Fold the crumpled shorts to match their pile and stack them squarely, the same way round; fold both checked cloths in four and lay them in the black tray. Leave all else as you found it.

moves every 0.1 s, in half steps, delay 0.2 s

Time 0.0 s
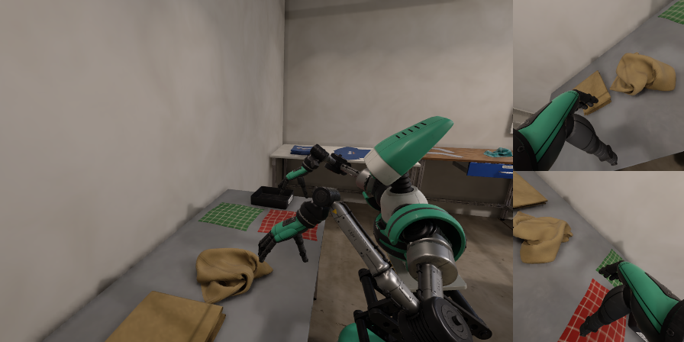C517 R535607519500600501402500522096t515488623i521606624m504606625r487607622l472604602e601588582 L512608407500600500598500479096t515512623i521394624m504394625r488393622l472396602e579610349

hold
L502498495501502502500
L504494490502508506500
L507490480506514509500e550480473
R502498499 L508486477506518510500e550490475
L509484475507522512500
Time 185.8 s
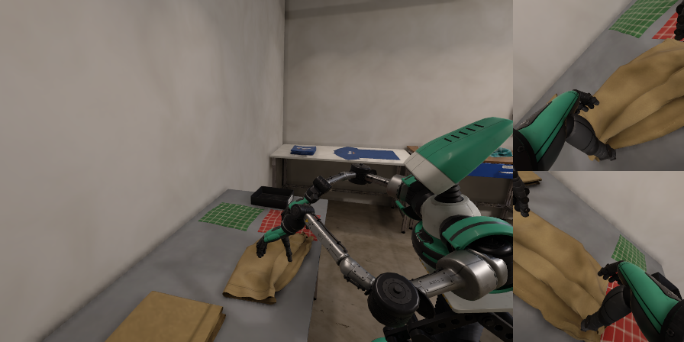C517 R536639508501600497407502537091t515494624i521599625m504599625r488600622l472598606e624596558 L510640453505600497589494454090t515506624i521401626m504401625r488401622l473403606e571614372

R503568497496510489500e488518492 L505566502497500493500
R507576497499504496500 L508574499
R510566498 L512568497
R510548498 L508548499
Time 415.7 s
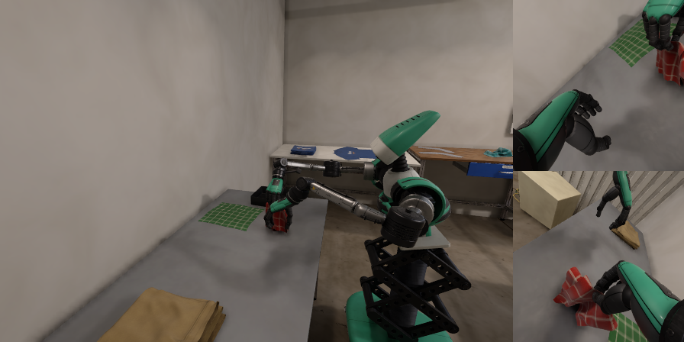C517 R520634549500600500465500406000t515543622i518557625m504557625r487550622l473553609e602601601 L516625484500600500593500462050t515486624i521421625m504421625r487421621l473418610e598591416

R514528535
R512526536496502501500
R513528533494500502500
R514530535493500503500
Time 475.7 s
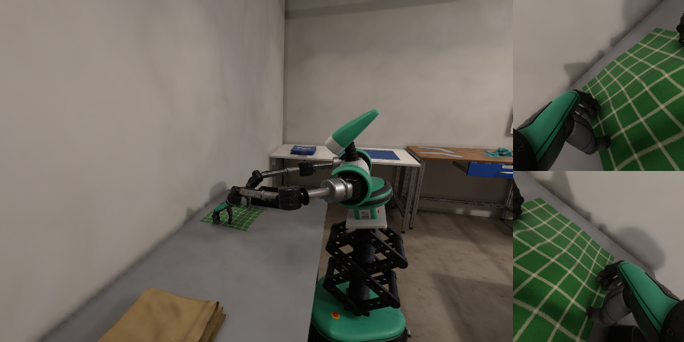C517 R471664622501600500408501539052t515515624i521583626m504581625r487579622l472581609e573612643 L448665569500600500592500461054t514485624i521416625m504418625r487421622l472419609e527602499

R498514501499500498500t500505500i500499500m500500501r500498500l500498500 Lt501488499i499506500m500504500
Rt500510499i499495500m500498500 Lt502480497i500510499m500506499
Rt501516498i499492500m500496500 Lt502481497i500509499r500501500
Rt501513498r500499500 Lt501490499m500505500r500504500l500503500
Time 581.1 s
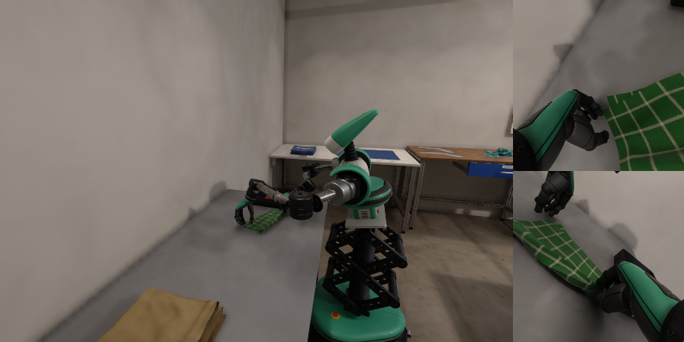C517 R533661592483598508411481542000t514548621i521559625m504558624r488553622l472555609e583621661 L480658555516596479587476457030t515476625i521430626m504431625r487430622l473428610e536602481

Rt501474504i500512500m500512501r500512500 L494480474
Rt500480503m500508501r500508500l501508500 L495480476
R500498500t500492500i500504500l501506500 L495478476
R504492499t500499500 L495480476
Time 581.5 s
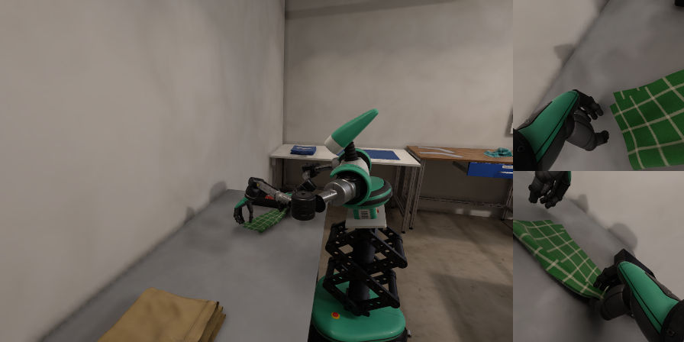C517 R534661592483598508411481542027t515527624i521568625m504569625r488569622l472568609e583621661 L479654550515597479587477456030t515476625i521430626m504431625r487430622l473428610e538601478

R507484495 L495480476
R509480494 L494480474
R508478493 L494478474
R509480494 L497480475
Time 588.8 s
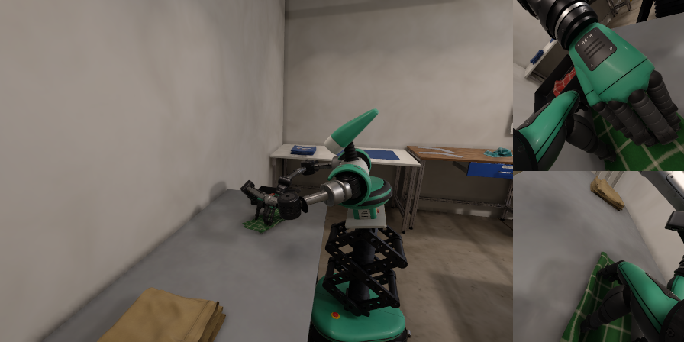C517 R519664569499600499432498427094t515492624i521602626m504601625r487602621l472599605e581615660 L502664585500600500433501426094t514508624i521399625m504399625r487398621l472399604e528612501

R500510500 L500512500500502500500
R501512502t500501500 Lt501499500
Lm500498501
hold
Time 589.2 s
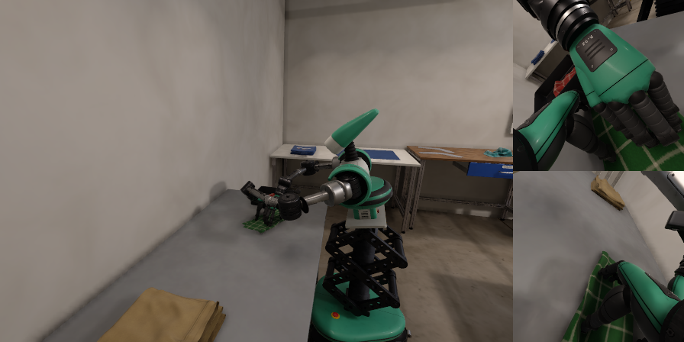C517 R519665569499600499432498427095t514492624i521602626m504601625r487602621l472599605e581616659 L502665585501600502432502426094t514508624i521399625m504400625r487398621l472399604e528613501

Ri500499500
Rt501502501 Lm500498501
Lt501498501
Rt502503501
Lt501497501m500498501
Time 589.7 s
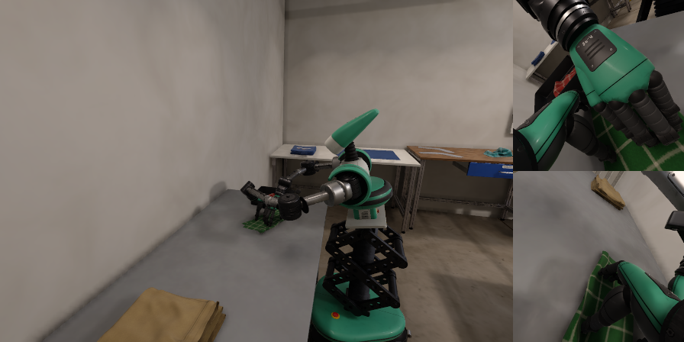C517 R519665569499600499432499427095t514491624i521601625m504602625r487602621l472599605e581616659 L502665585501600502432502427095t515509624i521399625m504399625r487398621l472399604e528613501

hold
hold
hold
R501510502m500499500 L500510500
Rt502503501 Lm500498500
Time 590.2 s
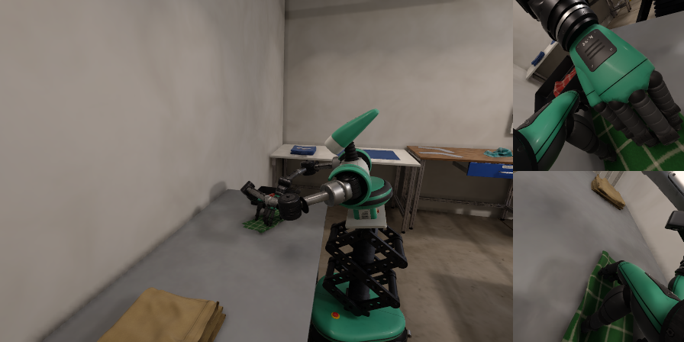C517 R519665569499600499432499427094t514492624i521601625m504601625r487602621l472599605e581616659 L502665585501600502432502427094t515508624i521399625m504398625r487398621l472399604e528613501

hold
Ri499499500 Lt500497501
hold
Rt503503501
hold
Rt501503501i501499500m500499500r500496500l500498501 Lt500499500i500502500m500500501r500504500l500503501
Rt501509502i501495501m500497500r500494500l500497502 Lt500492501i500505501m500503500r500506500l500505502
Rt501516503i500492502m500495501 Lt500485503i500509502m500505501r500506500l500504502
Rt501518503i500491502r500497500 Lt500481503i500510502m500507501r500504500l500503502
R498510501t501526502i500489501m500494500r500498500l500499500 L499512498499500498500t501478502i500510501m500508500
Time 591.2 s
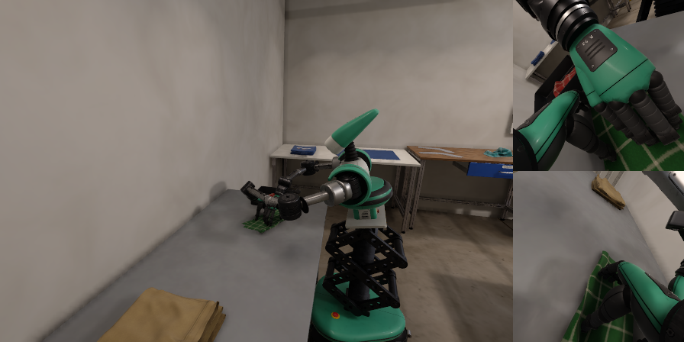C517 R519665569499600499432499426092t514493624i521599625m504600625r487598621l472598606e581615659 L502665586500600502432502427092t515507624i521401625m504398625r487402621l473402605e528613501

Rt501525502i500491501m500495500 Lt501480501i500509501m500506500
Rt502529499i500489500m500494500r500498500l500499501 Lt502473499i500512500m500507500r500502500l500501501
R498512501t502523498i500491500m500494500r500497500l500498501 L500512500499500498500t502477498i500510500m500506500r500503500l500502501
Rt503521496i500492499m500495499 Lt502479497i500509499m500505500r500504500l500503501
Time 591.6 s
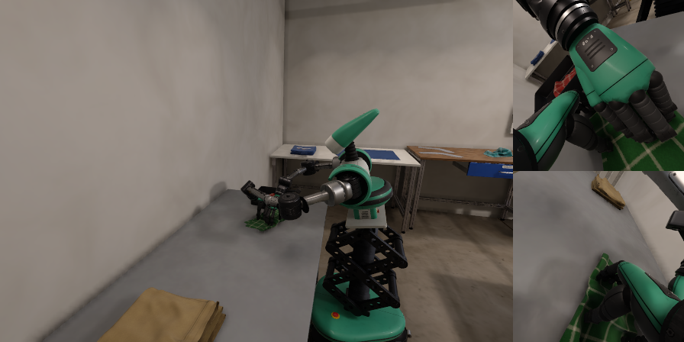C517 R519664569499600500432499427067t514508627i520587627m504594626r487595621l473595606e580615659 L502664585500600501432501426069t514493627i521411627m504406625r487405621l473405607e528613501

R498512501t503516495i500489498m500491499r500495500l500495502 Lt502485495i500512497m500509499r500506500l500505502
Rt502508497i500493498m500494499l500497501 Lt501495497i499509498m500506499
R500508500t501491500i500502499m500499500r500498500 L497510497t500510500i500499499m500501500r500501500l500501500
Rt499474502i501513500m500506500r500501500l500501500 Lt499526502i500487501m500493501r500498500l500498499
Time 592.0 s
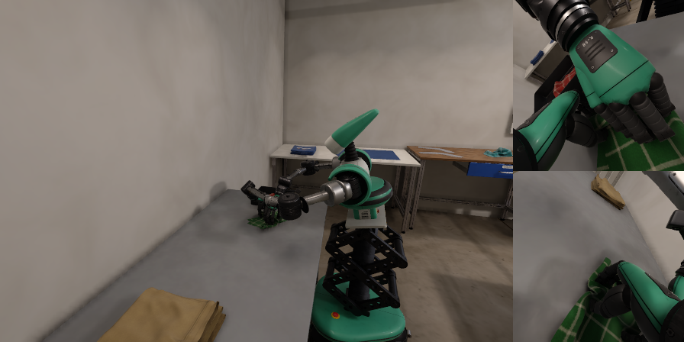C517 R519664569499600499432499427036t515531624i520577627m504587625r488592621l472593608e581615659 L502664586501600501432501427036t515469624i521421626m504414625r487410621l473408608e528613501

Rt499470502i501516500m500507501 Lt499528502i500485501m500492501r500497500
Rt499471500i501515499 Lt500526501i500485500m500493501
Rt500477498i500506499 Lt500520499i500490499m500495500
Rt500484498m500501500 Lt501514498
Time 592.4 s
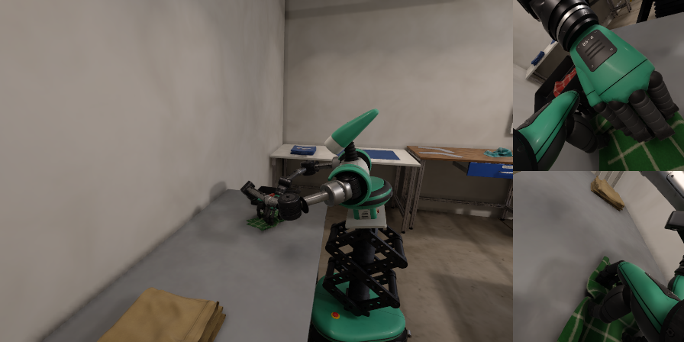C517 R519664569499600498432498427054t515518624i521585626m504588625r487590621l472592608e581616660 L502664585501600502432502426056t515484624i521415626m504412625r487410621l473411609e528613501

Rt500490499 Li500500499
R499508503t500504501i500497501m500499500r500496500l500496501 Lt500496500i500505500m500501500r500502500l499498499
Rt500517502i500493501m500497500r500494500l500494501 L500510500t500492501m500502500
R499510503t501528501i500488501m500494500 Lt500491501m500502501
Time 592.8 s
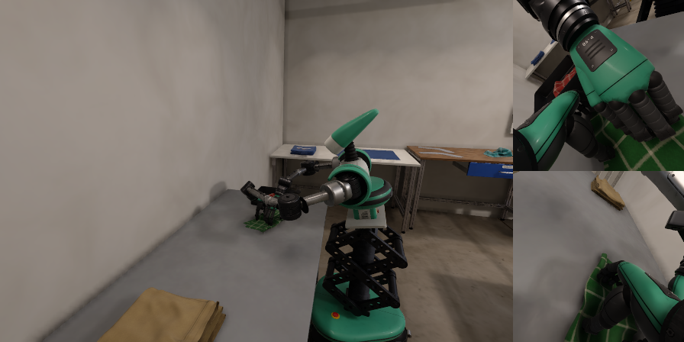C517 R519665569499600499432498426081t515494623i521591625m504590625r487590621l472592608e581616660 L502665585501600502432502427082t515504623i521406625m504409625r487409621l473411609e528613501

Rt501533499i500486499m500493499 Lt501492502i500505501m500502501r500504500l499501500
Rt501526498m500494499r500497500l500498500 L497512499t501483501i500510501m500505501r500506500l499503499
Rt501515498i500492499m500492500r500492500l500493500 Lt501478500i500512500m500506500r500506500
R499510498t501504499i500497500m500495500r500494500l500494500 Lt502471498i500514499m500508500
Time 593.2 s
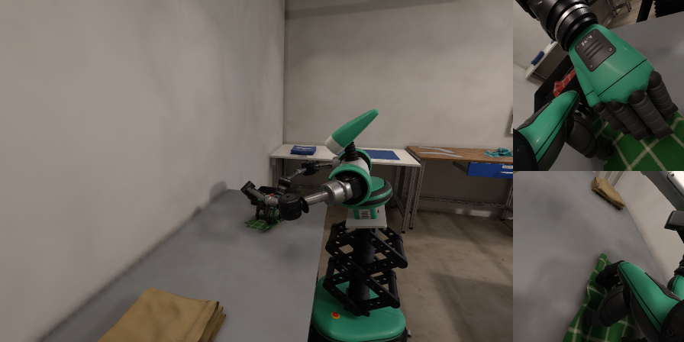C517 R519664570499600499432499427055t515512625i521580626m504585625r488585621l472586609e581615659 L502665586501600502432502426072t515498624i521411625m504411625r487412621l473414610e528613501

Rt500493501i500503500m500500501r500499500l500500501 Lt502477497i500512498m500508499r500505500l500503499
Rt500484502i500510501m500506501r500506500l500506500 L500512500t501487498i500510499m500509500r500509500l500508500
Rt500482502i500512501m500508501r500508500l500508500 Lt500497499i500508499m500509500r500513500l500512500
Rt500481501i500511500m500508500 Lt499503500i500505500r500511500l500511500
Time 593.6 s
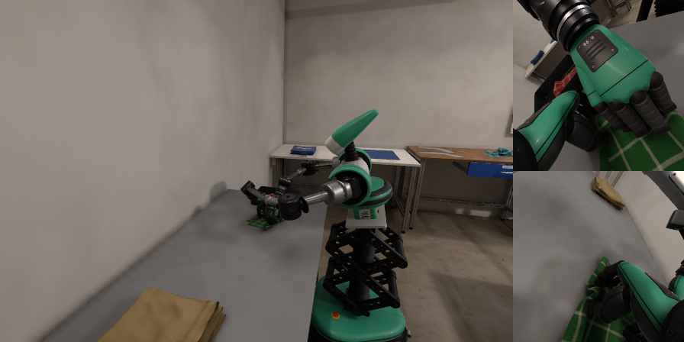C517 R519665569499600499432498427035t515526623i521574625m504578625r488579621l472581610e581616659 L502665586500600501432501426037t516474624i521425625m504419624r487418621l472417609e528613501

Rt500483500i500507499 Lt499504501m500504501r500508500l500508500
Rt500486500i500505499m500501500 Lt499505501i500501501m500502501r500505500
Rt500489500 L497512497t499505502l500503500
Rt500502500i500499500r500496500l500496500 L497512497t499506502i500499501m500500501r500500501l500500501
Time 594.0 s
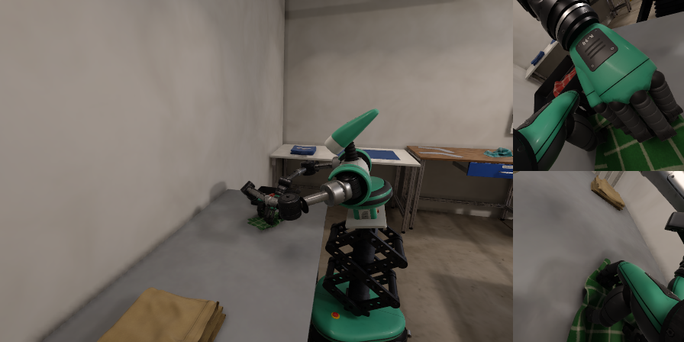C517 R519664569499600499432498427062t515510624i521587625m504587625r487586621l472589609e581616659 L502665586501600502432502427027t516472622i521431624m504428624r487432621l472430609e528613501

R499512503t501514500i500494501m500498500r500495500l500495500 Lt499510501i500493501m500494501r500492501l500494501
Rt502525498i500489500m500496499 L497512497t499515501i500487501m500489501r500485500l500484501
Rt502534496i500485499m500493499 Lt500516500i500485500m500487500l501486500
Rt502526496i500488499m500493499r500498500l500498500 Lt500514500i500486500m500488500r500489499l501490499
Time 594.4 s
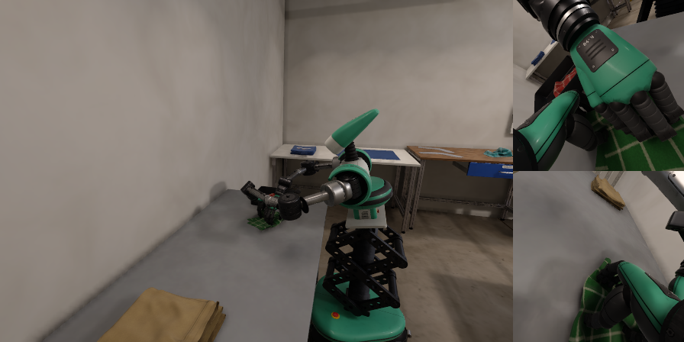C517 R519665569499600499432499427068t514504624i520587625m504587625r488584621l472585610e581616659 L502664586501600502432502427029t515474624i521431625m504429625r487432622l472430610e528613501

Rt501512498m500493500r500493500l500493500 Lt501511500i500489499m500491500r500494500l500495499
Rt500499501i500495500m500493501r500490500l500491500 L499510498t501509500i500492499m500494500
Rt499494502i500497500l500492500 L499510498t501508501i500494500
R501510502t499494502i501500500m500498500r500496500l500497500 Lt501499501i500500501r500502500l500502500
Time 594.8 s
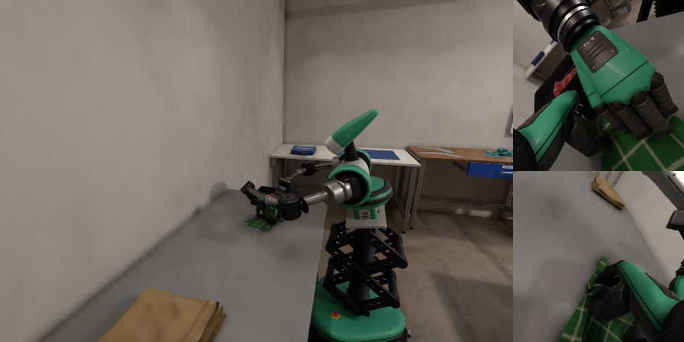C517 R519665569499600499432498426027t516534621i520574624m504579624r488580621l472581609e581616659 L502665586501600502432502427058t515489624i521416625m504415625r487417622l473415610e528613501

Rt499489503i501505501m500502501r500503500l500503500 Lt501489500i500506501m500502501r500504500l500504500
Rt499483503i501509501m500505501r500509500l500508500 Lt501478498i500512500m500505500
Rt499480502i500510501m500506501r500510500l501508500 L499512498t502467495i500518499m500509500
Rt500479501i500508500m500505500l500506500 Lt502469493i499517498m500509499r500502500l500501500
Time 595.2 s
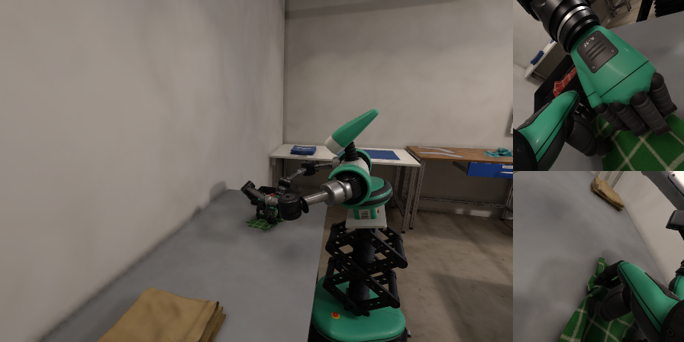C517 R519665569498600498432498427028t516531622i521572624m504576624r488573621l472575609e581616660 L502664586500600501432501426065t515492624i521412625m504413625r487417622l473416609e528613501

Rt500481501i500506500m500504500 Lt501484496m500508499r500506500l500505500
Rt500484500 Lt500499500i500508499m500506500r500509500l500509500
Rt500486500m500501500 Lt499507503i500503500r500509500l500509500
R501512504m500499500 L497510497t499509504i501501501m500502501r500507500l500507500
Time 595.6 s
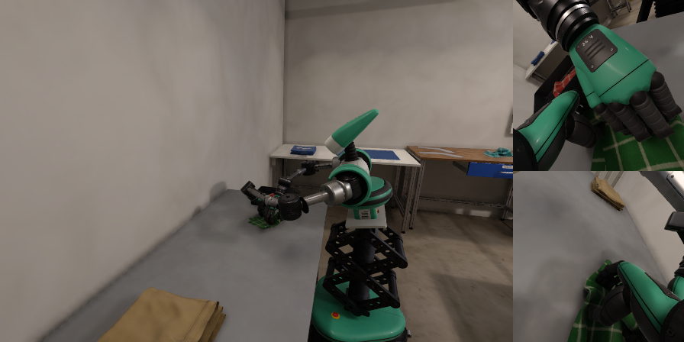C517 R519665569499600499432498427051t515516624i521582625m504582625r488582621l472584610e581616659 L502665586501600502432502427017t517459619i520429624m504424624r487421622l472419609e528613501

Rt501496501m499500500r500498500l500499500 L497512497t499508503l500504500
R499510503t501509501i500497500m500499500r500496500l500496500 Lt499506502i500499501m500500501r500503500
Rt501519500i500493500m500496500 Lt499505502m500500501l500502500
Rt502527497i500488499m500494499 Lt500505502
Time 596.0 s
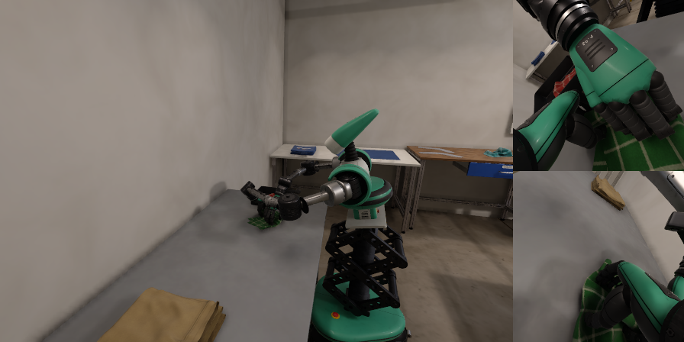C517 R519665569499600499432499427063t514505624i521584625m504583625r488582621l472584610e581616659 L502665586501600502432502427021t516466622i521431624m504428624r487431622l472429609e528613501

Rt502526496i500490499 Lt500505502r500501500l500502500
Rt501515497i500492499m500494499r500494500l500495500 Lm500500501r500502500
Rt500503500m500494500r500492500l500493500
Rt499496502r500492500l500492500 Ll500501500
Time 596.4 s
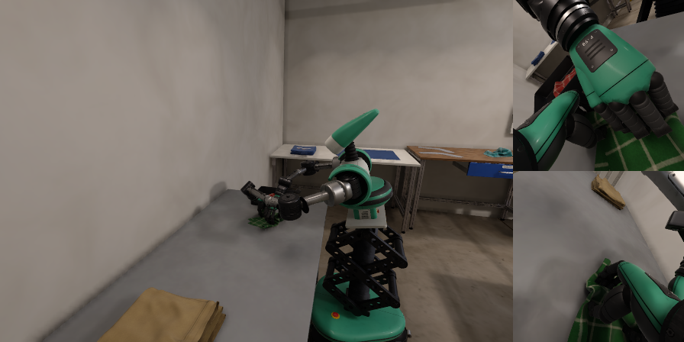C517 R519665569499600499432499427033t516528622i521574625m504578624r488579622l472580610e581616659 L502665586501600502432502427022t516467623i521431625m504428624r487433622l472431609e528613501

R501510502t499495502i500499501m500497501r500494500l500494500 L497512497
Rt499494502m500498501r500496500 Lm500501500
R499512503m500498501r500497500l500497500
Rr500497500
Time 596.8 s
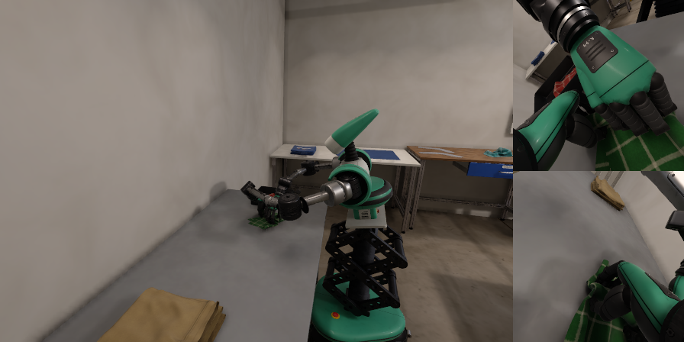C517 R519665569499600498432498427025t516532622i521570624m504573624r488570622l472572610e581616659 L502665586501600502432502427022t516467623i521431625m504428625r487434622l472432609e528613501

Rm500498500l500497500
Rt499495501l500499500 Lt500502500i500501500m500501500
R499512503t499493501m500499500r500502500l500501500 Lt500499500i500503500m500502500
Rm500498500r500505500l501505500 Lt500496499i500504500m500503500
Rt499492502 Lt501490497i500507499m500504500
R501512504t499496502i500498501m500496501r500501500l500501500 Lt502483494i500511498m500505499r500501500l500501500
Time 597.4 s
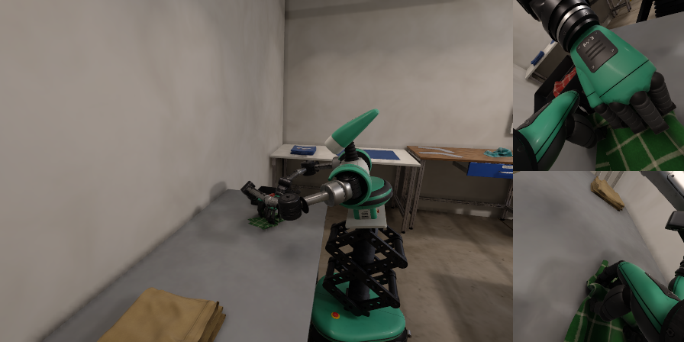C517 R519665569498600498432498426025t516530623i521570625m504571625r488566622l472568610e581616659 L502665586501600502432502427022t516467623i521431625m504429625r487434622l472432609e528613501

Rt500501501i500498500m500499500r500496500l500496500 Lt502485494i500510497m500505499r500502500l500502500
Rt501510498i500493498m500497499r500495500l500495500 Lt501491497i500507498r500503500l500503500
R499512503t501515496i500490497m500495498r500494500l500494500 Lt500497499i500504499l500503500
Rt501516495i500490498 L497512499t500496499i500504499
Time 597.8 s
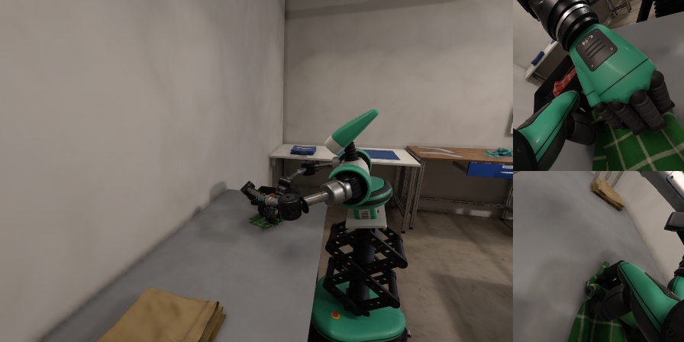C517 R519665569499600498432498426024t515529623i521568626m504569625r488569622l472571610e581616659 L502665586501600502432502427004t516456620i521438624m504435623r487435622l472433609e528613501

R498508501m500496500 L497512499500500500500r500501500
R501508502t501512495i500492498m500496499r500498500l500498500 Lt501490496i500507498m500503500l500501500
R501510502t501510497m500496500r500498500 Lt501488495i500508498r500501500
Rt501508498r500497500l500498500 Lm500503500
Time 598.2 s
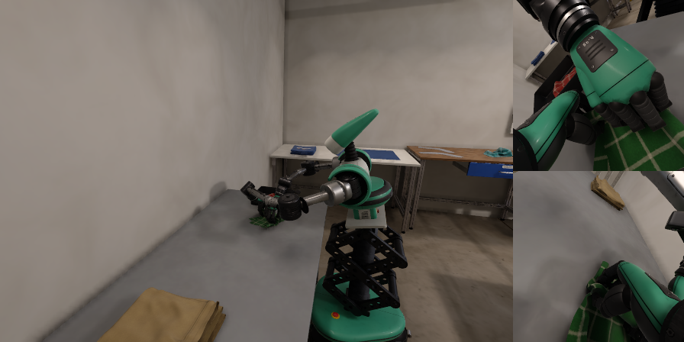C517 R519665569499600498432498427006t516542620i521561624m504565624r488563622l472565610e581616659 L502665586501600502432502427003t516456620i521439623m504436623r487438622l472436609e528613501

R501512502t501505499i499495499l500498500 Lt501489496m500503500r500501500l500501500
Rt501508497i499493498m500496499r500497500l500497500 Lt501486494i499511497m500504499r500502500
Ll500501500
Rt502515494i500489497m500495499 Lt502482491i499514496m500506498l500502500
Rt503519491i500487496m500494498 L497512497t502481490i499514495r500501500
Rt503520490i500486495m500493498 Lt502480490i499515495m500507498
R501512502t503521490i499485495m500492498r500497500l500499500 Lr500501500
L497512499r500501500l500501500
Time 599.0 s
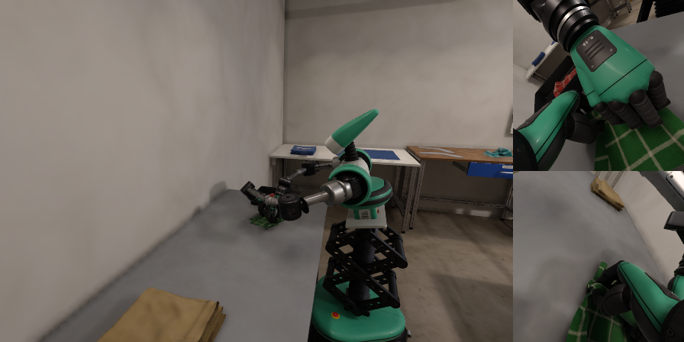C517 R519665569498600498432497427003t515543621i521560624m504562624r487560622l472561610e581616660 L502665586501600502432502427001t516455621i521439624m504438624r488440622l472439609e528613501

Rt503521489l500498500 Lt503479489i500516494
R499512503t504523489i499484494m501492497r500497499l500498500 L497510499m501507497r500501500
hold
Rm501492497 L497512499m500507498
R501512502i500483494r501497499l500499500
R501510502m500492497
Rt504523488 Lm500507497r500501500l501501500
Rt503524488i499483493m500491497l500499500
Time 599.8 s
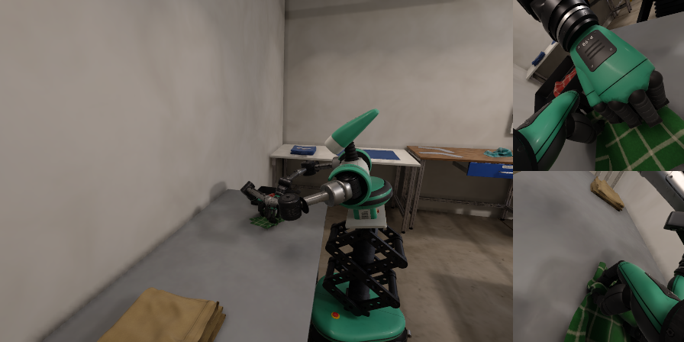C517 R519665569498600498432497427002t515543621i521559625m504560624r487558622l472558610e581616660 L502665586501600502432502427001t517455621i521440624m504439624r488442622l472440609e528613501

R501512502
Rr500497500
Ri498482493l501499500
hold
Rm501491496r500497499
Rt503525487
L497510497
R501504502 L497504497
R501496502 L497496497
R500482500 L499482498
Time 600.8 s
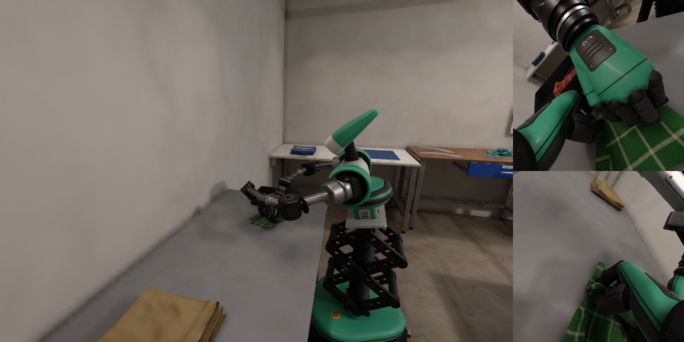C517 R519665569498600498432497427001t516543622i522559625m504560625r487556623l473556610e581616660 L502665586501600502432502427000t517455621i521439624m504439624r488443622l473441609e528613501

R500470500 L500468500t502478489
R502460499 L500460500i499517494
R502460499r500497499l500499500 L500460500m501507498
R500460500 L500462500m501508497r500501500l500501500
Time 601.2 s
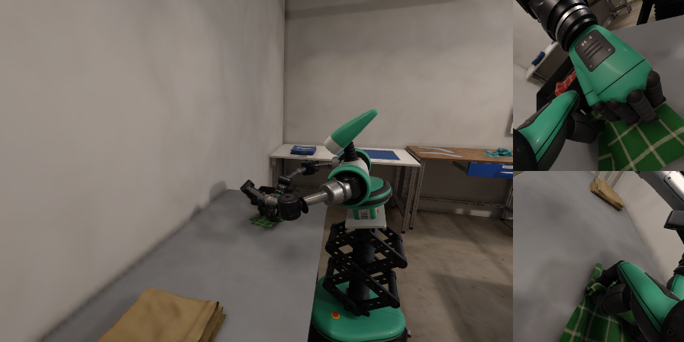C517 R519662569499600499432498427001t515543622i522558625m504559625r487556623l473556610e581615660 L502662585501600502432502427000t517454621i521439625m503439624r488443622l473441609e528612501

R500462500500498500500 L500462500500498500500t502478488
R500462500 L500460500i498518493
R500460500500496500500 L500462500500496500500
R502460499500496500500 L500462500i499518493
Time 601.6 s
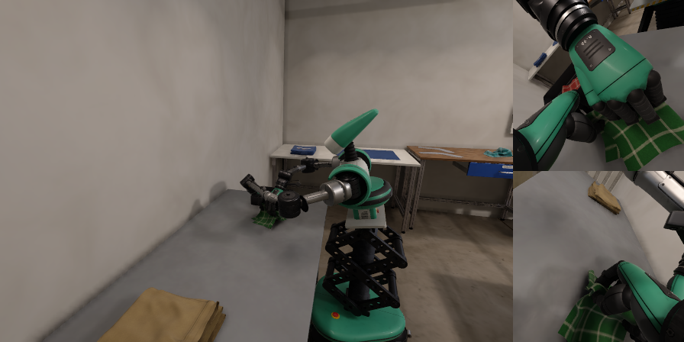C517 R519654569499600499432498426001t515543622i522558625m504559625r487556623l473555610e580611660 L502654585501600502432502426000t517454621i522439625m504439624r488444622l473442609e528610501

R503462501500496500500e498478501 L499462498500496500500e497480497
R503462501500496500500 L499460498
R501460502500496500500 L499462498500496500500
R501460502500496500500m500491496 L499462498499496498500
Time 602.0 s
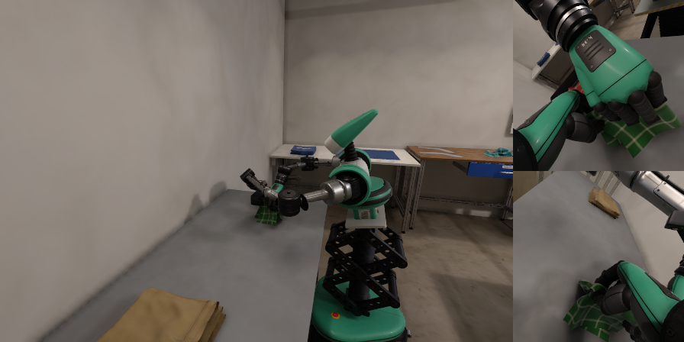C517 R519646569499600499434498425001t515543622i522558625m504559625r487556623l473555610e580608660 L502646585501600502434502425000t517454621i521439625m504439624r488444622l473442609e528607500

R501462502500494500500 L498462501500494500500
R502462506500492500500 L499462503500490500500
R502464510500488500500t504526487 L500464504500488500500
R502464514500486500500 L499464509500486500500
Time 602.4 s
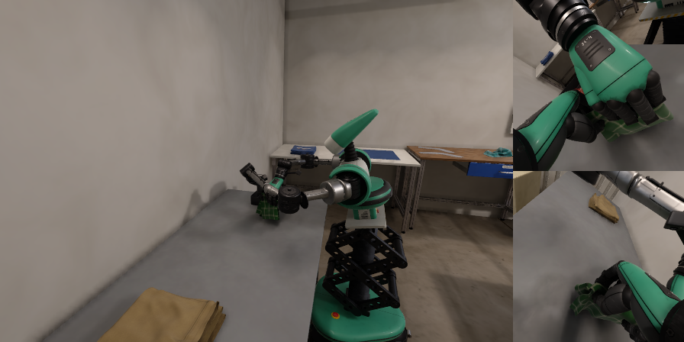C517 R519638570499600499437498423001t515543622i522559625m504558625r487555622l473555610e579604660 L501638585501600502436502423000t517454621i522439625m504439624r488444622l473442609e527604500

R503468518500486500500i498481492 L499466513500486500500
R503468523500488500500 L498470516500486500500
R504470526500488500500 L499470518500488500500
R505472528500488500500 L499472518500488500500e499482507
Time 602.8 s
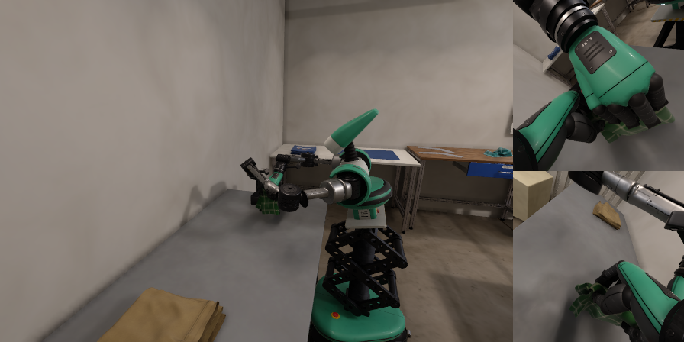C517 R520631572499600499444498417001t516543622i521559625m504558625r487555622l473555610e580603661 L501631586501600502444502417000t517454621i522439625m504439624r488444622l473442609e527602500

R505476528500488500500r501498499 L499474518500488500500
R506476530500488500500 L499476520500488500500
R505478533500488500500 L500480522500490500500
R505478533500490500500 L499480524501490502500
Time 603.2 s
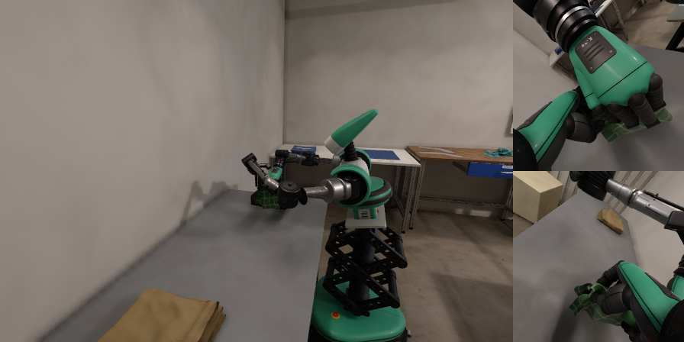C517 R521625578499600498451498413000t515543622i519559625m504558625r487555622l473555610e581601663 L501625590501600502451502413000t517454621i522439625m504439624r488444622l473442609e527598502

R504482531502490499500e510490513 L498480522501490502500
R504484526502492499500 L499484518500492500500
R504488520500494500500 L499488513500494500500
L499494507500496500500
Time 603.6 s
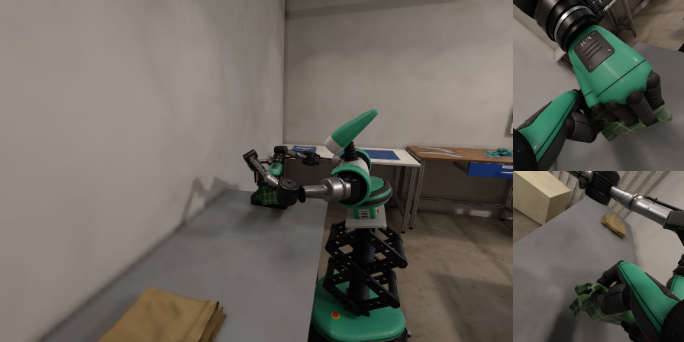C517 R521621584499600498458498409000t515543622i519559625m504558625r488555622l473555610e583601666 L500621595500600502458502409000t517454621i522439625m504439624r488444622l473442609e526597504

R501498504
hold
hold
hold
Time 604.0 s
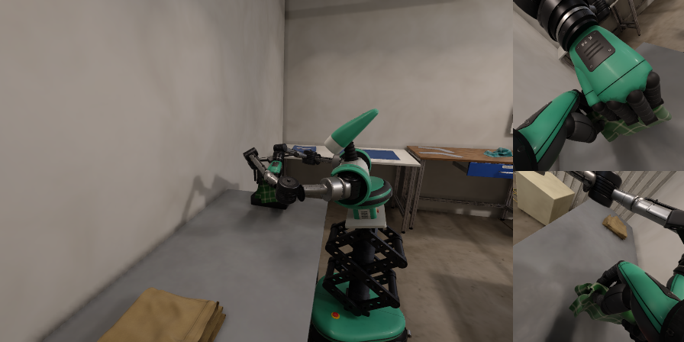C517 R522620587499600498460498408000t515543622i519559625m504558625r488555622l473555610e584600667 L500619596501600502460502408000t516454621i522439625m504439624r488444622l473442609e526596506

hold
hold
hold
hold
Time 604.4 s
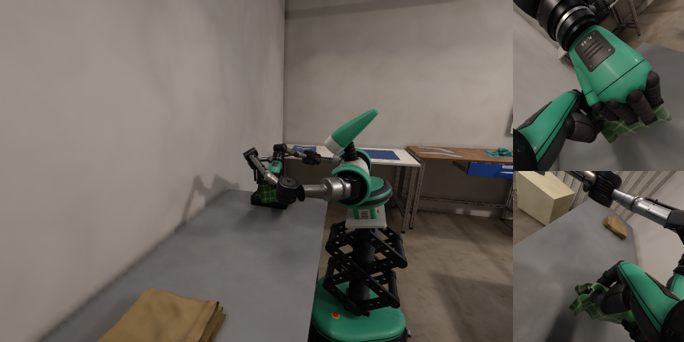C517 R522620587499600498460498408000t515543622i519559625m504558625r488555622l473555610e584600667 L500619596501600502460502408000t516454621i522439625m504439624r488444622l473442609e526596506

hold
hold
hold
hold
